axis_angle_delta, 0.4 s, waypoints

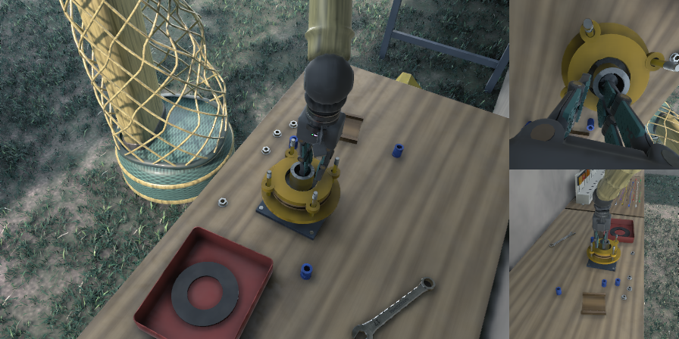R 648 -693 129, 0 1 -100, -97 26 0, 23. Camera 627 -1288 815, -12 63 -77, 98 18 0

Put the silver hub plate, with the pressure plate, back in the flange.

position: 0.0 0.1 2.4; rotation: 0.05 0.03 -1.00 2.0
